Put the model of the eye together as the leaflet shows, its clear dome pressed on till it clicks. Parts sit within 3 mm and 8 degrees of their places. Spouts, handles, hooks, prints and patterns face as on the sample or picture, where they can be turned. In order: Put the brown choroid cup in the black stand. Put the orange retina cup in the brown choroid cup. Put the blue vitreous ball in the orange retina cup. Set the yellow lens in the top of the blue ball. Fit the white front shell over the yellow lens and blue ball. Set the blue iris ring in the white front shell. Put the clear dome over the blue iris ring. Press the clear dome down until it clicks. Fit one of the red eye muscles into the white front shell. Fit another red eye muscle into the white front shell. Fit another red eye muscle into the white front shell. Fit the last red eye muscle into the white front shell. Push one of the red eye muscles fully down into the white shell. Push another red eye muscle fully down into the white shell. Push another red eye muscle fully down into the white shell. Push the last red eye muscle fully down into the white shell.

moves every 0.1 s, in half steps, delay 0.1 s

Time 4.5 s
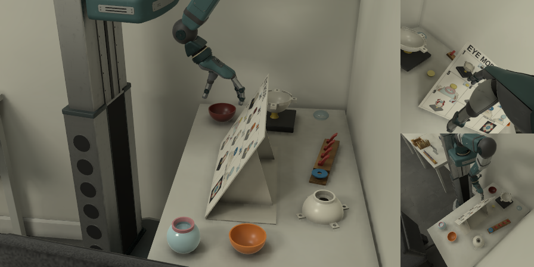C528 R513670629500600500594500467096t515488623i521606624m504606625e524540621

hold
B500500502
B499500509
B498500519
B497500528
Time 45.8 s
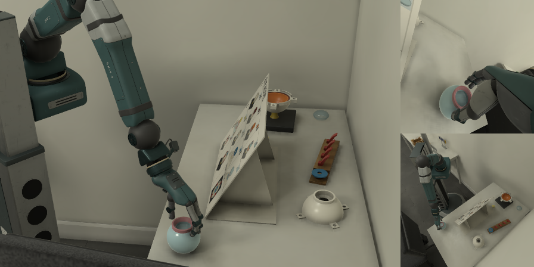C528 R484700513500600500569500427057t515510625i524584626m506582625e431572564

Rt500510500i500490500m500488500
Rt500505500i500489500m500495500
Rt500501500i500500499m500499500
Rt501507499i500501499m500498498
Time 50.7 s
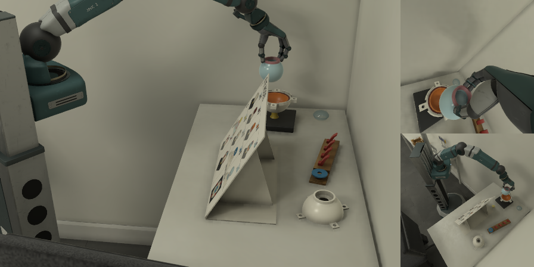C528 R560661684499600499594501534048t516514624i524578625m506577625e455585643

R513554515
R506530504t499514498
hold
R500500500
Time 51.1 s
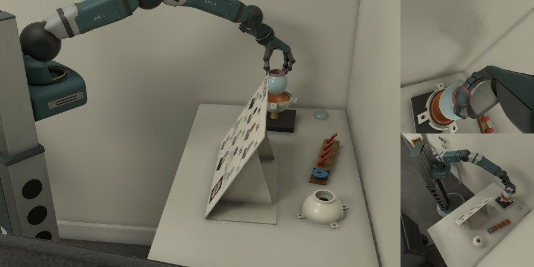C528 R562672687500600500594500534048t515514624i524578625m506577625e458592644

hold
hold
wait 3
R500504500
R500516500500498500500
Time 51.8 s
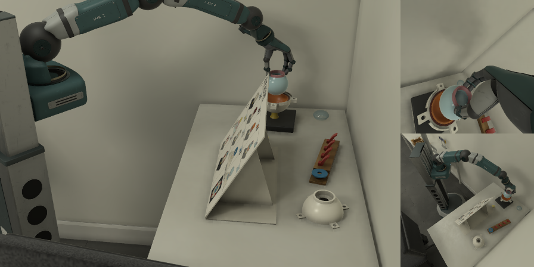C528 R562672687500600500594500534048t515514624i524577625m506577625e458592644

R498540502
R498558502
R498552500
R500536500
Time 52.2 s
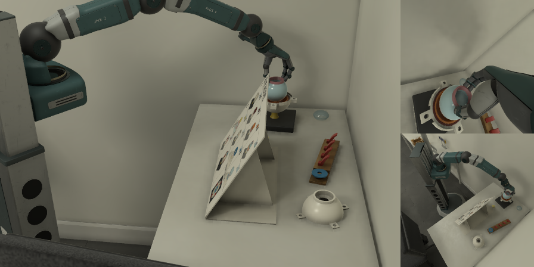C528 R562682687500600500594500535048t515514624i524577625m506577625e459597645

R500518500
R500508500
Rt501513498
hold
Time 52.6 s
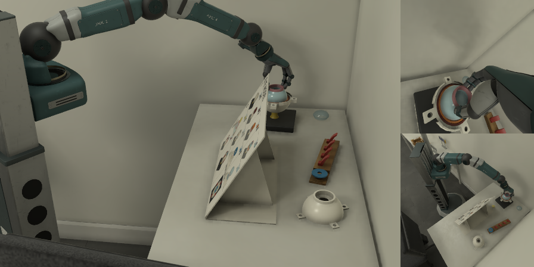C528 R562686688500600500594500535048t515514624i524577625m506577625e460600645

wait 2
R500500500500500500500t501510499i499496499m500494499
Rt500504500i500499500m500498500
R498498500t500499500i500501500m500501500
Rt500497500i500503500m500503500
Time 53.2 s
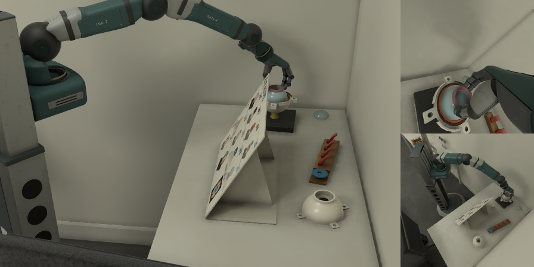C528 R562686687500600500594500535050t515513624i524578625m506578625e460600645

Rt500495500i500505500m500505500
Rt500493500i500508500m500509500
Rt500496500i500506500m500506500
hold
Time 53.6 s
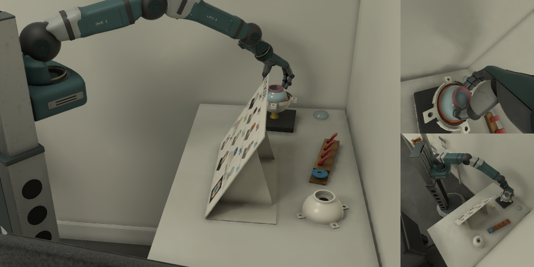C528 R562686688500600500594500535063t515507624i524585625m506585625e460599645

hold
hold
R500494500
R496484498
R475472488498498500500
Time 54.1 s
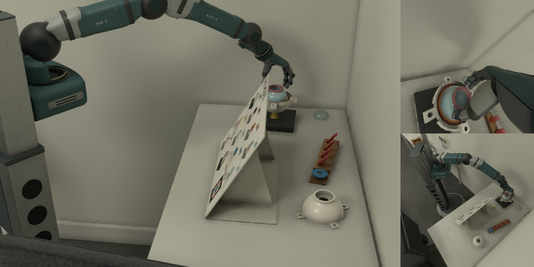C528 R562684687500600500594500535065t515507624i524586625m506586625e459598645

R446466478498496498500
R416472467496494498500
R397484460494492498500
R389492455494492498500
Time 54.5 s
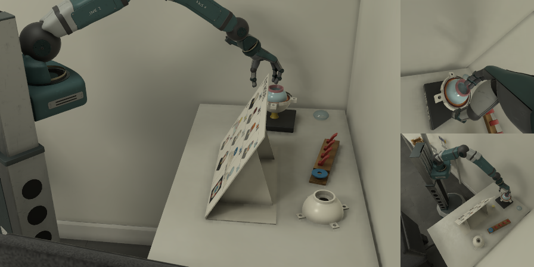C528 R546679681503600497592499539065t515507624i524586625m506586625e451576642

R387494453492492497500
R387496455492490499500
R387498455492490499500
R387498455492488497500
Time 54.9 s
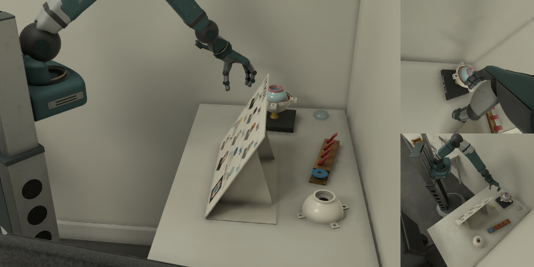C528 R521677671506600493589498545065t515507624i524586625m506586625e439559638

R387500455490488497500
R389502455490486497500
R391502455488484495500
R397502456486482495500
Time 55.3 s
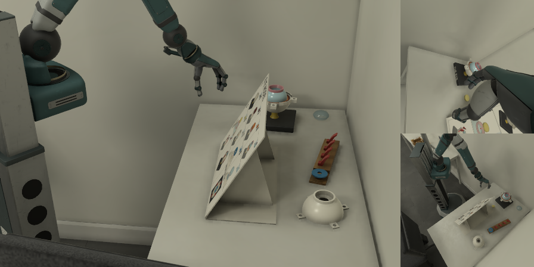C528 R497677661511598487584498555065t515507624i524586625m506586625e428549633

R407504460486482495500
R438506473488484495500
R467504485490488497500
R489502493
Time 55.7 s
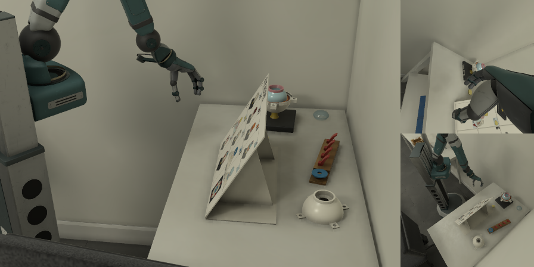C528 R483678654517596480577499564065t515507624i524586625m506586625e422545631

hold
hold
hold
B503500498
B510500494
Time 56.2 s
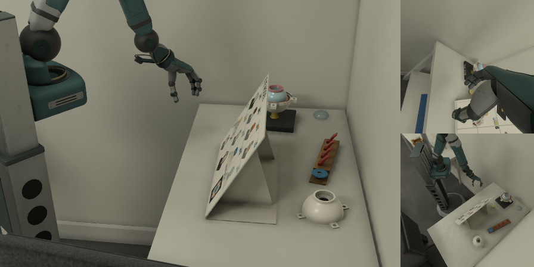C528 R483678654517596479577500564065t515507624i524586625m506586625e423545632

B521500487
B532499481
B542499475
R502502500 B551499471
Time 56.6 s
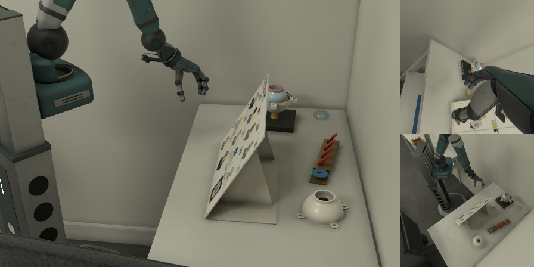C528 R495678656516596479580500560065t515507624i524586625m506586625e434545637

B558498467
B563498462
B566498461
B567498461
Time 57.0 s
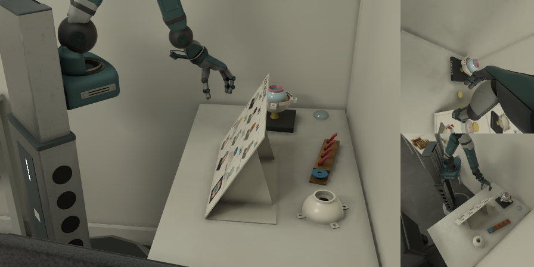C528 R517678659514596477585500552065t515507624i524586625m506586625e457545647

B565497461
B563498463
B558498467
B552498470
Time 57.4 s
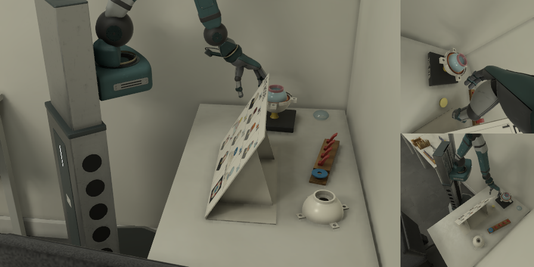C528 R547678660511596475591500541065t515507624i524586625m506586625e482545655

B544499474
B535499481
B524499486
B512499493
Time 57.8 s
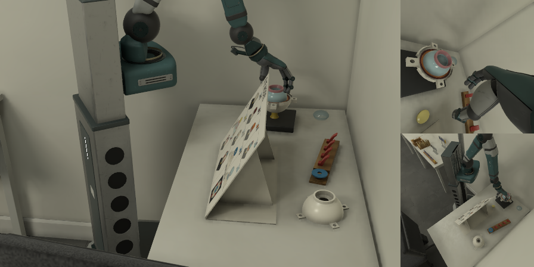C528 R561678659509596475594500535065t515507624i524586625m506586625e497545658

hold
hold
hold
hold
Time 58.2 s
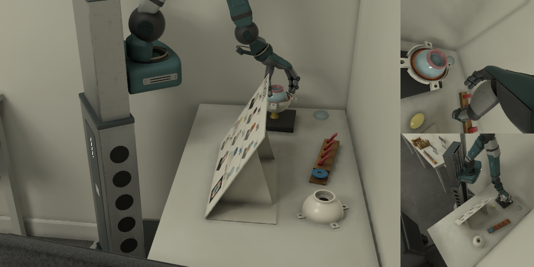C528 R562678659509596475594500535065t515507624i524586625m506586625e498545658

R495506497t500506500i500495500m500495500 B500500500
R483516492t501512500m500495499
R465542485498502499500t500505500m500496500
R453566478498502499500t501513499i500493500m500494499
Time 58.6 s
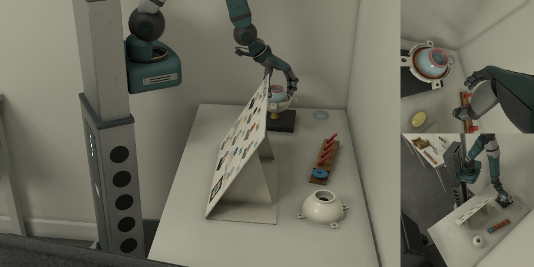C528 R560681658509596474594500534053t515514624i524582625m506582625e501547658

R450586476498504499500t500497500i500499500m500499500
R455596479498504499500t500496500i500501500m500501500
R467590484
R481574491
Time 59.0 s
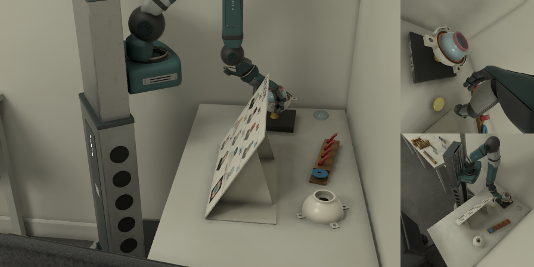C528 R550700653509596472595500532052t515514624i524581625m506581625e518562655

R493546496
R498524499500500500500
hold
hold
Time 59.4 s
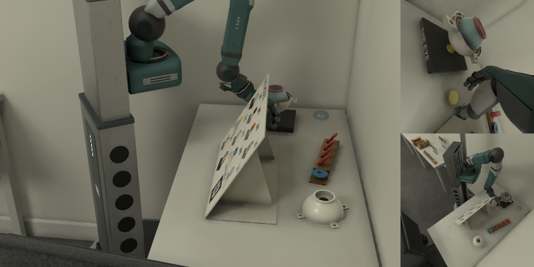C528 R548709652509596472595500532054t515513624i524581625m506581625e524569654

hold
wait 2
R502506499t500504500i500499500m500499500
R502512499502502499500t500509500i500496500m500497500
R504522501502502501500t500504500i500498500m500499500
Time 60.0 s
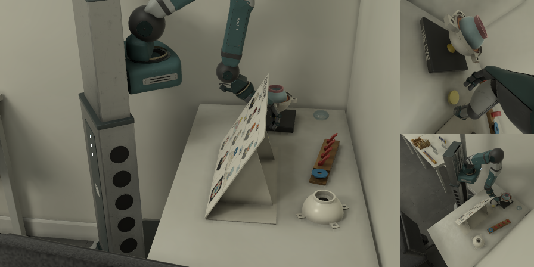C528 R548710652509596472595500531049t515516624i524580625m506580625e525570654

R502528501502502501500t500498500m500499500
R501530502
R500526500
R500516500
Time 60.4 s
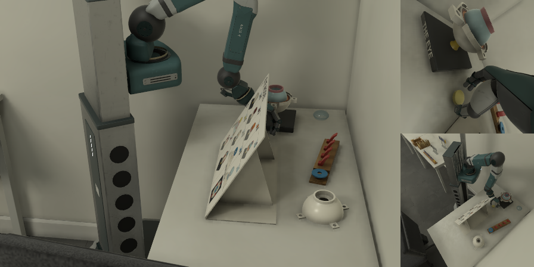C528 R549715653509596473595500530049t515515624i524579625m506579625e529577654

R500508500
hold
hold
hold
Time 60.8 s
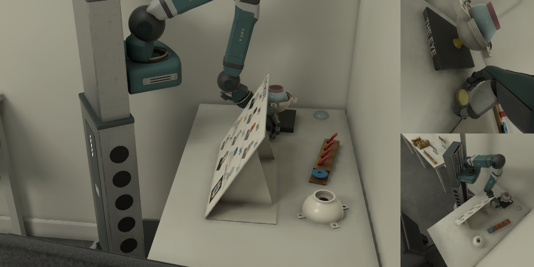C528 R549717653509596473595500530050t515514624i524579625m506579625e529578654

Rt500512500i500488500m500489500
hold
Rt500511500i500488500m500488500
Rt500509500i500495500m500495500
Rt500499500i500499500m500501500
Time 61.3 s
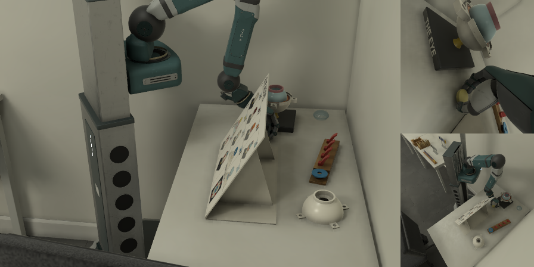C528 R549717653509596473595500530029t515524625i524568626m506568625e529578654

Rt501504499i499498499m500499499
Rt501507498i499496499m500497499
hold
Rt501508498i500494499m500496499
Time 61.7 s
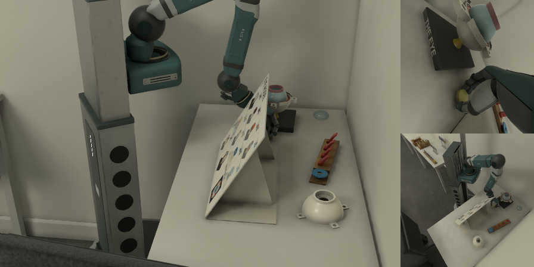C528 R549717653509596473595500530029t515525624i524568626m507568625e529578654

hold
hold
R500496500
R500490500
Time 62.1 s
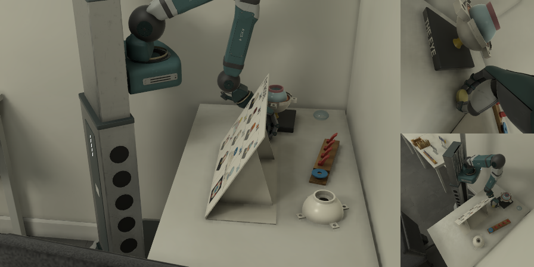C528 R549717653509596473595500530028t515524624i524567626m507568625e529577654

R500470500
R501448502
R503420510500498500500
R507400517500494500500
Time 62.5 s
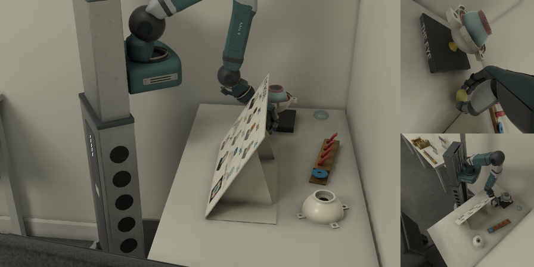C528 R549708653509596473595500531027t515525624i525568626m507566625e521566655

R510396530500490500500
R514402546500486500500
R521414563501482502500
R527430576501480502500
